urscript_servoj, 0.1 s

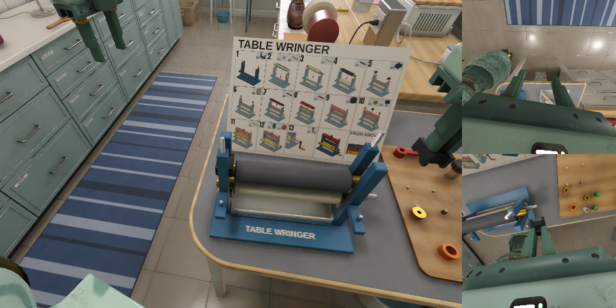R joints 131 32 -104 99 -100 110 11, 488 -142 275, 0 -1 -100, 29 -96 1, 11. L joints 141 64 -117 83 -121 127 -116, 496 463 286, 0 1 -100, 100 5 0, 54. Torso joints 261. Base. Head 25 49. Camera 170 33 493, 60 28 -75, 42 -91 0
servoj([2.2847, 0.5655, -1.8073, 1.7198, -1.7527, 1.9143, 0.1849]) # right
rq_move(230) # right
servoj([2.4567, 1.1206, -2.0456, 1.4433, -2.1034, 2.2186, -2.0322]) # left
rq_move(130) # left
set_torso([0.261])
set_base([0.000, 0.000, 0.0000])
set_head([0.4299, 0.8474])

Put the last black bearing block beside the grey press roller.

servoj([2.2808, 0.4588, -1.7682, 1.6593, -1.7314, 1.9233, 0.2320]) # right
rq_move(255) # right
servoj([2.4550, 1.1191, -2.0450, 1.4416, -2.1021, 2.2180, -2.0320]) # left
set_base([0.000, 0.000, 0.0001])
